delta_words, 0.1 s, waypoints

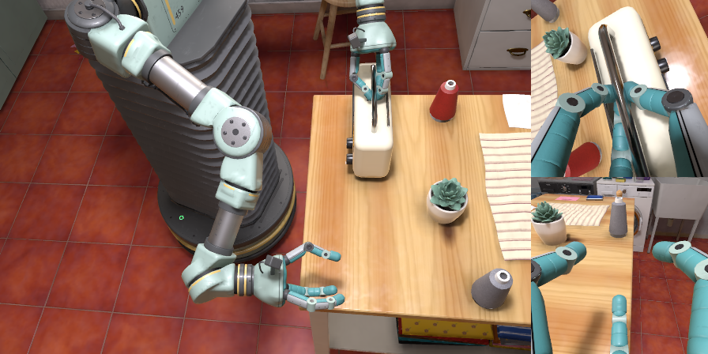R 22 853 290, 99 14 -1, -8 47 -88, 75, tips 0 -45 147, 39 23 147, -39 22 147. L 146 794 690, 3 70 -71, -100 4 0, 0, tips 0 11 145, 4 -5 145, -5 1 144. Camera 965, -10 84 53, 99 12 0

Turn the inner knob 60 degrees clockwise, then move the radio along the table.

R up 1 away 1 open 1t500500500i500500500m500500500 L up 2 away 2 tipaway 0 open 35t500521501i519491501m483486502
